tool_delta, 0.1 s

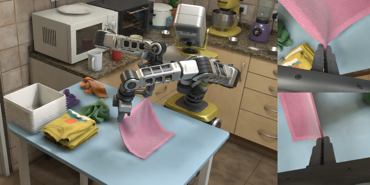R 91 735 1432, -12 97 -19, -82 1 58, 3. L -31 764 1248, -15 96 24, 9 25 -96, 4. Base. Camera 906, 3 46 89, 100 -6 0

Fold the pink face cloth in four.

R496524514499499501503 L485489521501497504496 B500500500
